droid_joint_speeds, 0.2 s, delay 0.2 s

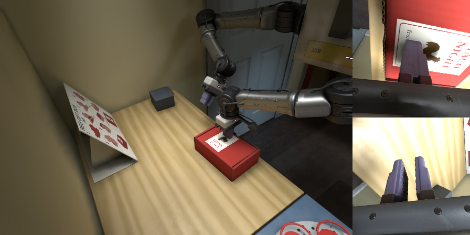R joints 84 68 -111 131 25 -62 -167, 468 -307 147, 67 -2 -74, 70 -30 64, 14. L joints 80 -7 -103 68 85 -75 -15, 505 -139 85, 1 0 -100, 100 -3 1, 0. Torso joints 487. Base. Camera 1008 279 694, -42 -66 -62, -79 60 -10

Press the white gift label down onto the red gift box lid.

[0.02, 0.00, 0.01, -0.02, 0.07, -0.01, -0.01, 0.42, 0.14, 0.12, 0.11, 0.20, 0.07, -0.13, 0.04, 0.57, 0.001, 0.000, 0.000, 0.00]
